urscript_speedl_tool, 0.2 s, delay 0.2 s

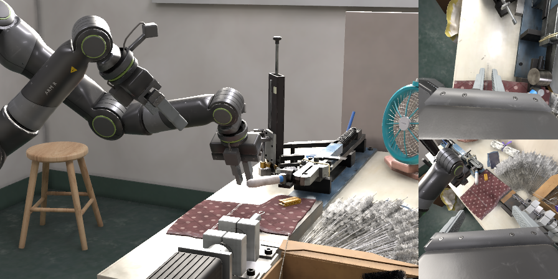R -84 276 1296, 58 73 36, 47 6 -88, 110. L 79 491 1574, 21 91 37, 92 -6 -39, 16. Camera 549, 0 24 97, 100 1 0

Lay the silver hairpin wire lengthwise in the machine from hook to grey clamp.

speedl(in_tool([0.000, 0.000, 0.000, 0.00, 0.00, 0.00]), a=5) # right
rq_move(0) # right
speedl(in_tool([-0.030, 0.008, 0.071, 0.00, 0.00, 0.00]), a=5) # left
rq_move(219) # left
